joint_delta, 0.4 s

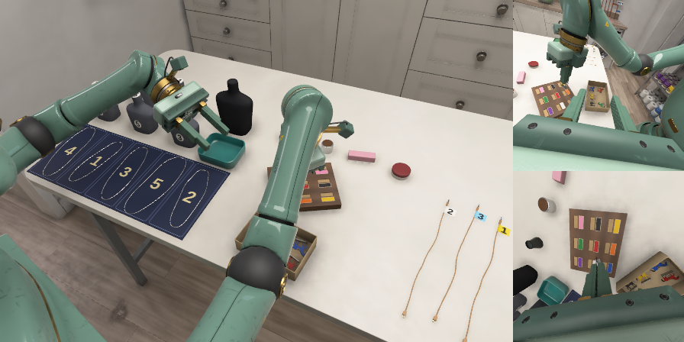R joints 74 -15 -8 61 128 145 -8, 658 -54 112, 16 15 -98, -49 -85 -21, 1. L joints 76 41 -50 92 144 -80 151, 551 87 221, -4 -92 -40, -100 3 2, 46. Torso joints 228. Camera 199 -340 705, 50 45 -74, 62 -79 -6

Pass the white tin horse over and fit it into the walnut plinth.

R527477469407433466658499 L501499500498502498500500
